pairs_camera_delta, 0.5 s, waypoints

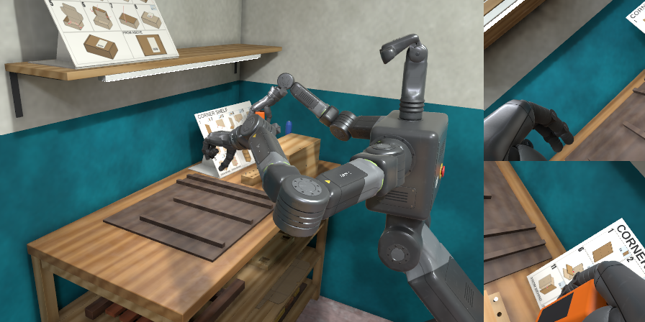R 75 -145 1774, -2 94 34, -100 -2 0, 36, tips 14 21 124, 21 72 126, 4 73 125, -13 69 121, -28 68 109. L -77 0 1233, -33 74 58, 63 63 -45, 38, tips 15 -20 124, 24 -73 125, 6 -73 125, -10 -40 66, -21 -39 60. Base. Camera 689, 3 -94 -34

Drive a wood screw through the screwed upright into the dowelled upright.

R: position x=+0 y=+12 z=+5 rotation rx=-0.1 ry=-0.5 rz=+0.3 grip=-15 thumb thumb_x=+1 thumb_y=+26 thumb_z=-8 index index_x=-1 index_y=-17 index_z=-4 middle middle_x=+0 middle_y=-10 middle_z=-3 ring ring_x=+0 ring_y=-3 ring_z=-1 little little_x=+0 little_y=+0 little_z=+0 | L: position x=+1 y=+0 z=+0 rotation rx=+0.1 ry=+0.0 rz=+0.1 grip=+1 thumb thumb_x=+0 thumb_y=+0 thumb_z=+0 index index_x=+0 index_y=+0 index_z=+0 ring ring_x=+0 ring_y=+0 ring_z=+1 little little_x=+1 little_y=+0 little_z=+0
